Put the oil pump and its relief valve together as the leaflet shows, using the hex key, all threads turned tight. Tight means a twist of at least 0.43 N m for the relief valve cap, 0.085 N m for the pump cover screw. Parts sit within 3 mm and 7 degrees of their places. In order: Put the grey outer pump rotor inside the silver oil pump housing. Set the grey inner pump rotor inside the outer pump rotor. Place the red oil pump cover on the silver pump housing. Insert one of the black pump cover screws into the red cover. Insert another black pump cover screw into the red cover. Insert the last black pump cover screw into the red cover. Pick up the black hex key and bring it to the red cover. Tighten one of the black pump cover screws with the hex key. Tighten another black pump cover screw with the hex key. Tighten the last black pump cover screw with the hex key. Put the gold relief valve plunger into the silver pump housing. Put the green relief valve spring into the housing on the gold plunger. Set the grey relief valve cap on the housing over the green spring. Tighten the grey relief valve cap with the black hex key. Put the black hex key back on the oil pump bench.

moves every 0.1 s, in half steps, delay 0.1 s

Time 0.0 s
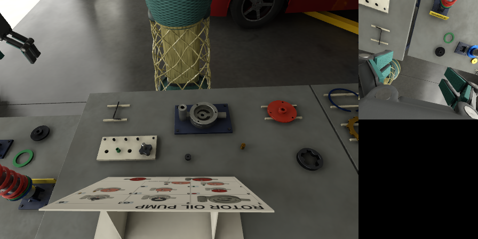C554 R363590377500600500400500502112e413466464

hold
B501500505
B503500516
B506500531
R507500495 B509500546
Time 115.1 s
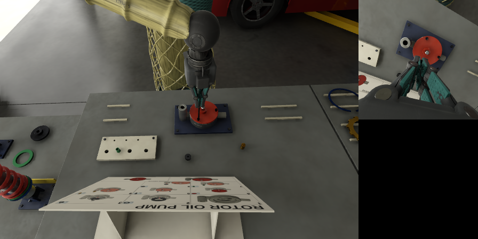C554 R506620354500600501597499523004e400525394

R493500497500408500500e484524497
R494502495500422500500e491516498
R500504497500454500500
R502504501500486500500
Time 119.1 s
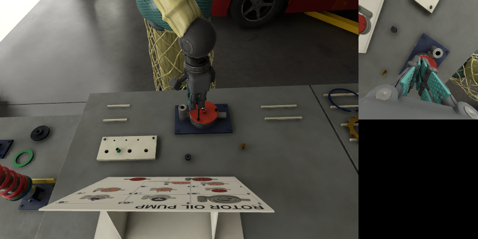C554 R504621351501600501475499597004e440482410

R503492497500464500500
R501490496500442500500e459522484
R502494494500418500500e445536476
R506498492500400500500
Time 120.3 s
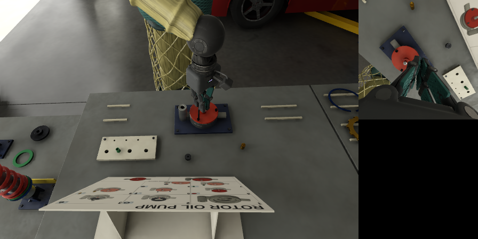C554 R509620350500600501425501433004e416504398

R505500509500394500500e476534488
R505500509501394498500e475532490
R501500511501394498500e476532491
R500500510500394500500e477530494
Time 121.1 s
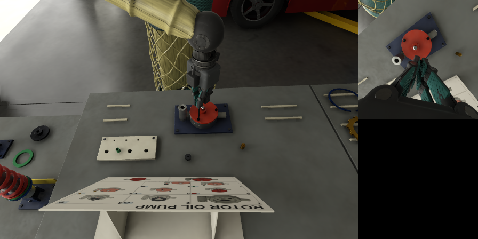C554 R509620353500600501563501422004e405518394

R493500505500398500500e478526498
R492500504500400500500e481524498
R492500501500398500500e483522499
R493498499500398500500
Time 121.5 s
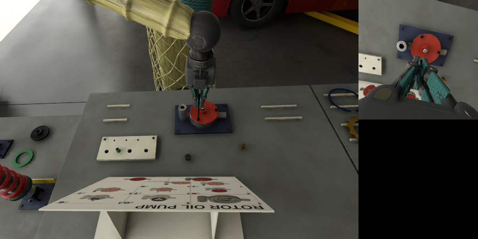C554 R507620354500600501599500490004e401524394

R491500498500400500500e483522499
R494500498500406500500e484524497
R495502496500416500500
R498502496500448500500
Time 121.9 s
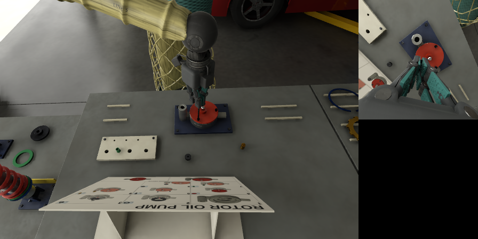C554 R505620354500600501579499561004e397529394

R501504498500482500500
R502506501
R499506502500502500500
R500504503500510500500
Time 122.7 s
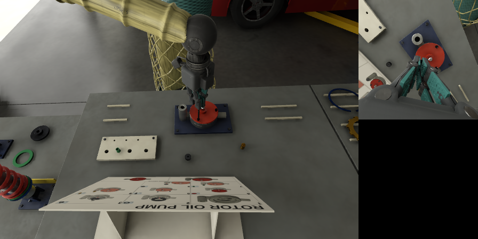C554 R505622354501600500583499555004e397529393

R510502503502600501500e517482498
R510502503500600500500e518480500
R510502500500600500500e517478501
R510502498500602500500e519478502
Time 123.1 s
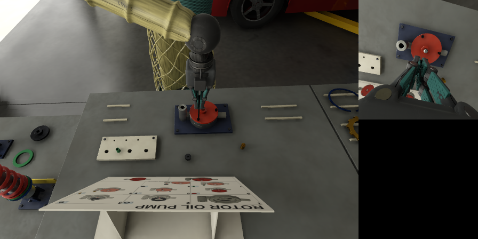C554 R507622354500600501600500492004e401525394

R510502498500604500500e520478501
R509502495500604500500e519476502
R508502493500604500500e522476502
R506502492500604500500e519474505
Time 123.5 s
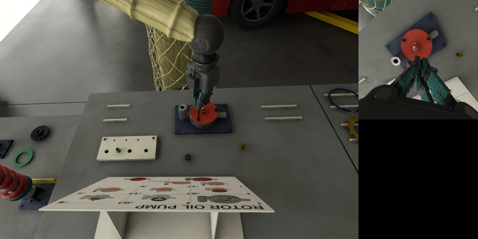C554 R509622353500600501556501417004e405520394

R503502493500604500500e521472506
R502502491500604500500e521472506
R500502490498604499500e519472508
R498502490498604499500e521470509
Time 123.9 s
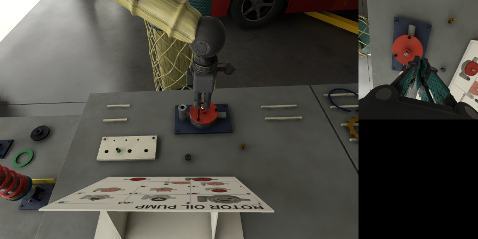C554 R509622351500600501489501401004e410514395

R496502492499606502500e522466510
R495502493499608502500e524464512
R494502495499610502500e527462514
R491502495499610502500e527460517
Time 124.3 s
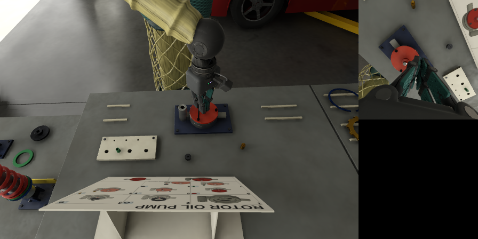C554 R508622349500600501414501449004e415506397

R491502498499610502500e532456518
R490502500500610500500e535454521
R490502502499608502500e541452523
R492502507499608502500e548452523
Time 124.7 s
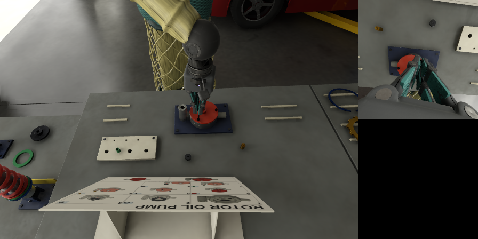C554 R506622349501600501405500530004e421497401

R494502508499610502500e555450527
R495502509500604503500e558454527
R497502507502584501500
R499502504502560501500
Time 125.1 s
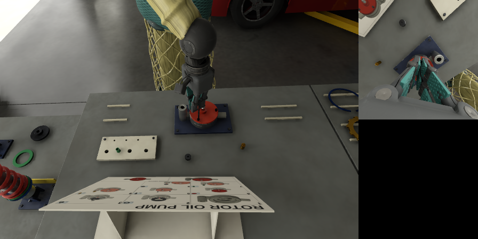C554 R504622351501600501455500589004e432487407

R500502503499532502500
hold
hold
hold
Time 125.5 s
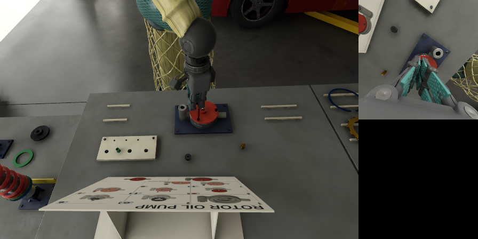C554 R504622351500600500475500597004e438483410

R500498500500492500500
R501494498500484500500
R503492497502466501500e472514490
R503490497500442500500e459526484
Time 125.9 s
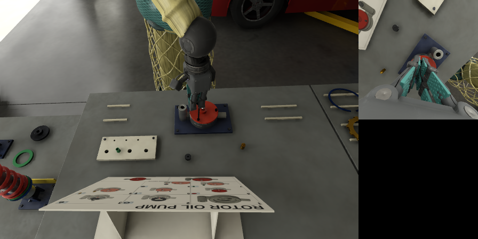C554 R504621351500600501466499594004e437483410

R502494494500416500500e450536480
R506498492500398500500
R509500492500392500500e449550471
R511500496500390500500e450552472
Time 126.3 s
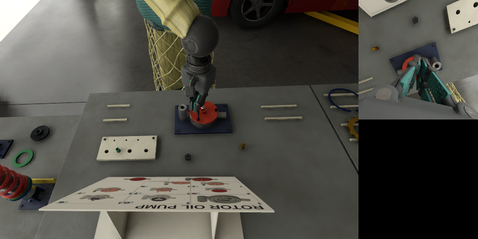C554 R505620349500600501415499553004e427490405

R510500500501390498500e456548478
R510500500501390498500e464544481
R512500502500390500500e468542482
R512500504500392500500e473540483
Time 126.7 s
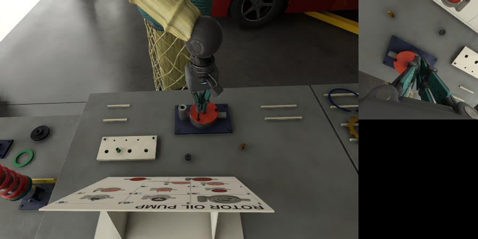C554 R507620349500600501404500471004e418501400

R508500506500394500500e474536487
R507500508501396498500e476534488
R505500509501394498500e475534490
R504500511500394500500e476532491
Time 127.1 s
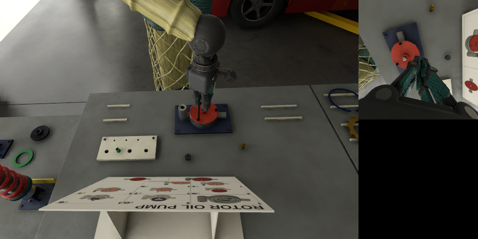C554 R509620350500600501456501410004e412510396

R503500513500394500500e478530492
R501500511500394500500e479528494
R498498509500394500500e478528495
R495498509501396498500e477528497
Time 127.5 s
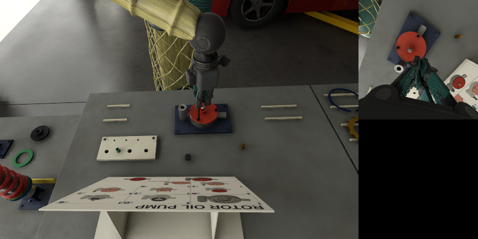C554 R509620353500600501535501407004e407516395

R494500508501396498500e477526497
R494500508500396500500e480526496
R495500506500398500500e481524498
R492500504500398500500e480524499
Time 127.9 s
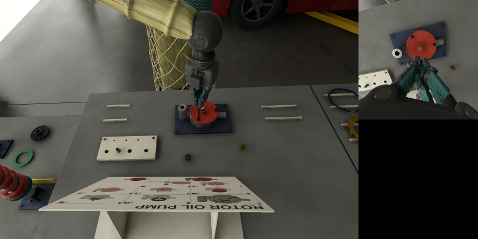C554 R508620354500600501592500460004e402522394

R492498501500398500500e480522499
R490500500500400500500
R491500498501400498500e486520499
R495500496500404500500e487522497
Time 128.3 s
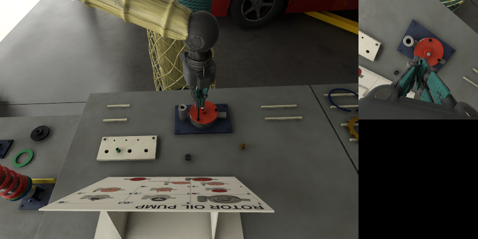C554 R506620354500600501593499536004e398527394

R497502495500414500500
R497504497500446500500
R500504500500480500500
R502504501
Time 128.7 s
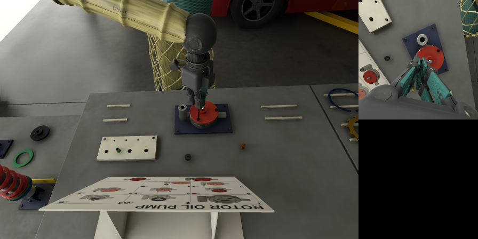C554 R505621353500600501563499578004e397530393

R502504501500502500500
R500506503500510500500
R500506503500522500500
R505502504500550500500e506496499
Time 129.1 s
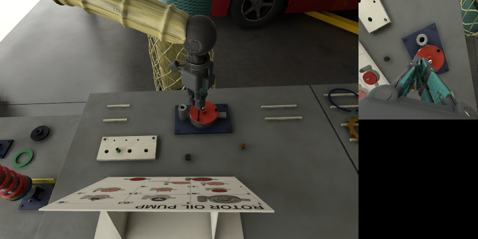C554 R505622353501600501567499574004e397531393

R506502505500580500500
R509502505500596500500e513484500
R510502503502600501500e516482500
R510502503502600501500e518482500
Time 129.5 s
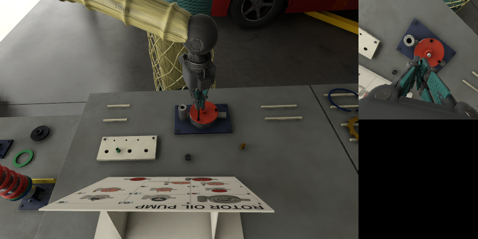C554 R506622354500600500597500523004e398528393

R510502500500600500500e516482500
R508502499500602500500e517480501
R508502496501602498500
R509502495500604500500e519476502
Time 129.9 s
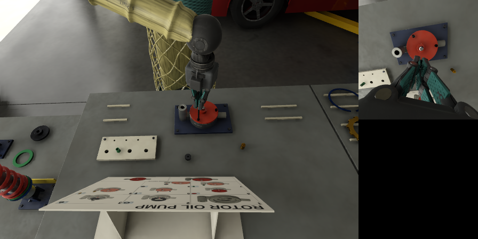C554 R508622354500600501585500448004e402523393

R508502493500604500500e520478501
R506502492500604500500e520476504
R503502493500606500500e519474505
R502502491498604499500e519474505
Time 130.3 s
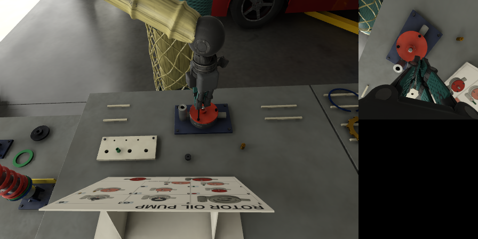C554 R509622352500600501521501402004e407518394

R500502490499604502500e521472506
R498502490500606500500e522472508
R496502492500606500500e520468511
R495502493499608502500e522466510
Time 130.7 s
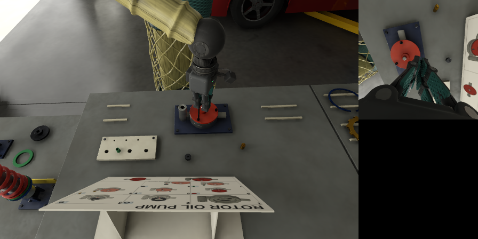C554 R509622350500600502444502417004e411512396

R494502495499608502500e523464513
R491502495499610502500e526460516
R491502498499610502500e530458517
R490502500499608502500e533456519
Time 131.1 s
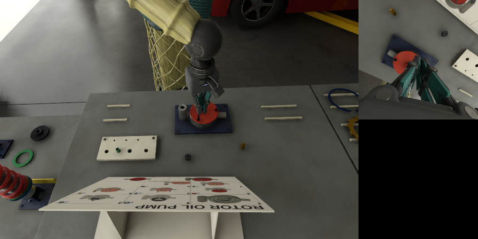C554 R507622349500600501401501486004e416504398

R490502502499610502500e538454520
R491502505499610502500e541452523
R494502508499608502500e551450526
R495502509499606502500e555452527
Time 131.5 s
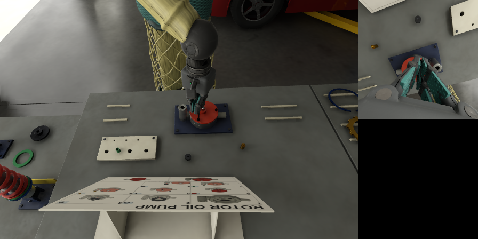C554 R505622350501600501424500565004e424494403

R497502507502586501500e552460522
R499502504502564501500e541470516
R500502503500534503500
R502502501499510502500
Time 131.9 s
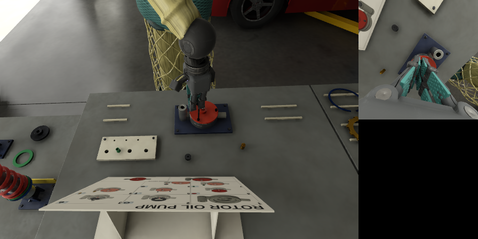C554 R504622351501600501473499596004e433486408

hold
hold
R500498500500492500500
R501494498500482500500
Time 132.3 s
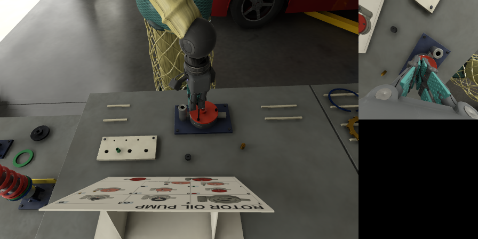C554 R504622351500600501474499597004e435485408

R503490497500460500500e474516491
R504490495500436500500e459528484
R503494493500412500500e451540478
R506498492500394500500e447548473
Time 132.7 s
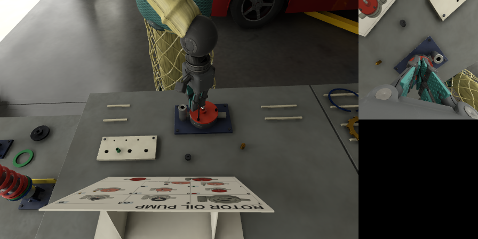C554 R505620350500600501440500580004e429488407

R509500495500390500500e452550474
R510500498501392498500e459548477
R510500500501392498500e465546479
R512500502500392500500e471542482
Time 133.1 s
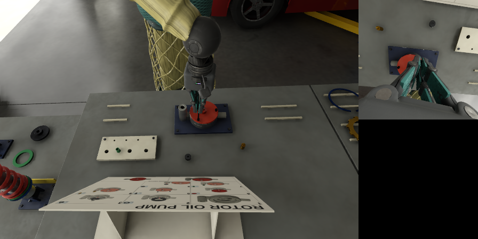C554 R507620349500600501400500509004e419499401

R510500503500392500500e474540484
R509500505500392500500e473538486
R509500508498392499500e474536487
R507500508500392500500e479534488
